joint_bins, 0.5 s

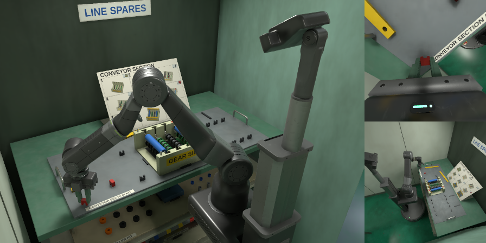R joints -71 49 77 0 54 106, 304 505 41, 0 0 -100, -58 -81 0, 23. Torso joints 479. Base. Camera -639 606 873, 76 -42 -49, -48 -88 1

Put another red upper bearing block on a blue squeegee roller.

150 86 162 144 138 63 0 128 128 128 128
